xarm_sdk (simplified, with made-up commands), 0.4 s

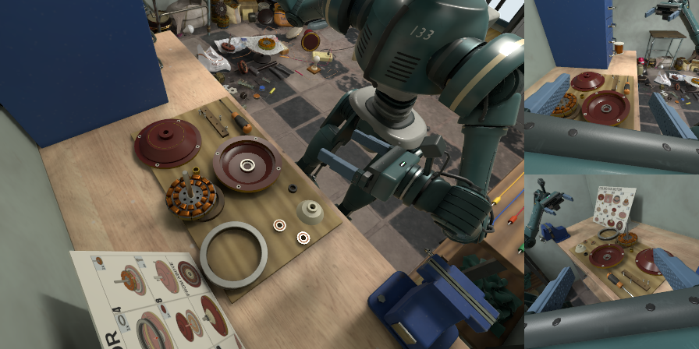R 317 -388 329, 55 79 -26, 83 -55 8, 110. L 421 176 288, 21 -97 -15, -95 -17 -24, 110. Base. Camera 755 364 667, -36 -45 -82, -84 53 8
right.set_servo_cartesian([316.6, -388.2, 329.0, 163.4, -74.4, 72.3])
right.set_gripper_position(850)
left.set_servo_cartesian([421.0, 176.3, 287.9, -121.7, -73.6, -136.9])
left.set_gripper_position(850)
base.move(0.0, 0.0, 0.0)

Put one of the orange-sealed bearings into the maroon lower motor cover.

right.set_servo_cartesian([315.4, -387.2, 329.8, 163.0, -74.4, 72.7])
left.set_servo_cartesian([420.0, 177.1, 288.2, -121.4, -73.6, -137.2])
base.move(22.9, -25.3, 2.7)
